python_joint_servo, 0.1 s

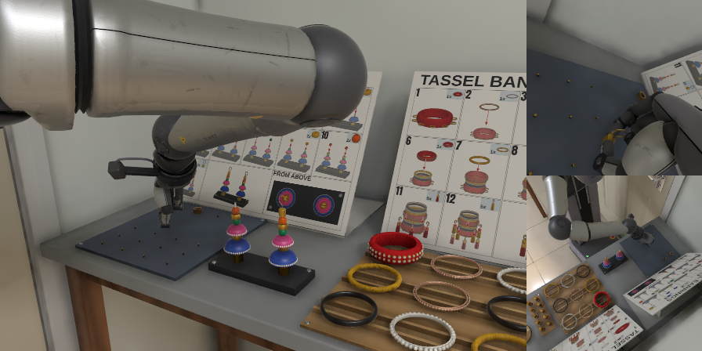R joints 82 39 75 106 56 40 -134, 480 20 833, -7 8 -99, 78 63 0, 1, tips 15 28 90, 15 46 92, 6 37 56, -8 35 50. Torso joints 770. Base. Camera -114 -461 1143, 86 42 -29, 43 -90 -3
arm.servo_j([1.426, 0.681, 1.308, 1.848, 0.979, 0.690, -2.345])
arm.gripper.move(0.001)
arm.move_thumb(0.015, 0.028, 0.090)
arm.move_index(0.015, 0.046, 0.092)
arm.move_middle(0.006, 0.037, 0.056)
arm.move_ring(-0.008, 0.035, 0.050)
torso.move(0.770)
base.move(0.000, 0.000, 0.000)

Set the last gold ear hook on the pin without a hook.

arm.servo_j([1.429, 0.767, 1.337, 1.957, 0.863, 0.800, -2.133])
arm.gripper.move(0.000)
arm.move_thumb(0.014, 0.031, 0.089)
arm.move_index(0.016, 0.043, 0.091)
arm.move_middle(0.005, 0.037, 0.056)
arm.move_ring(-0.008, 0.035, 0.049)
